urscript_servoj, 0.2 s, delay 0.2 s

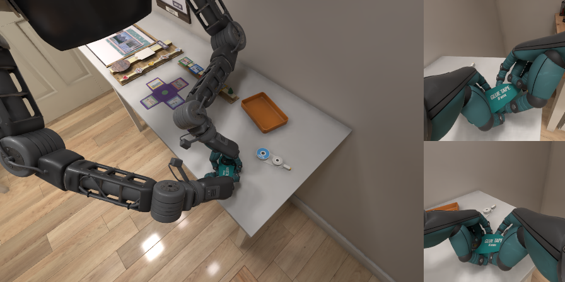R joints 34 20 -47 72 84 -55 -8, 525 15 41, -43 51 -74, 77 64 -1, 18, tips 12 31 122, 14 83 123, 6 45 63, -10 43 56. L joints 33 20 -68 96 -3 -88 112, 515 38 17, 20 -22 -96, -75 -67 0, 23, tips 17 -25 123, 14 -82 124, 6 -45 64, -10 -42 56. Torso joints 519. Camera 724 -159 631, -44 33 -83, 66 75 -6
servoj([0.6018, 0.3436, -0.8233, 1.2505, 1.4693, -0.9543, -0.1465]) # right
rq_move(208) # right
set_thumb([0.012, 0.031, 0.122]) # right
set_index([0.014, 0.083, 0.123]) # right
set_middle([0.006, 0.045, 0.063]) # right
set_ring([-0.010, 0.043, 0.056]) # right
servoj([0.5685, 0.3431, -1.1798, 1.6777, -0.0530, -1.5340, 1.9585]) # left
rq_move(193) # left
set_thumb([0.017, -0.025, 0.123]) # left
set_index([0.014, -0.082, 0.124]) # left
set_middle([0.006, -0.045, 0.064]) # left
set_ring([-0.010, -0.042, 0.056]) # left
set_torso([0.519])

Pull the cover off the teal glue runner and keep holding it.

servoj([0.6012, 0.3342, -0.8176, 1.2273, 1.4835, -0.9572, -0.1741]) # right
rq_move(247) # right
set_thumb([0.019, 0.069, 0.102]) # right
set_index([0.024, 0.020, 0.094]) # right
set_ring([-0.010, 0.043, 0.057]) # right
servoj([0.5671, 0.3440, -1.1786, 1.6704, -0.0502, -1.5267, 1.9581]) # left
rq_move(229) # left
set_thumb([0.017, -0.035, 0.121]) # left
set_index([0.015, -0.069, 0.122]) # left
set_middle([0.006, -0.044, 0.063]) # left
set_ring([-0.010, -0.043, 0.056]) # left
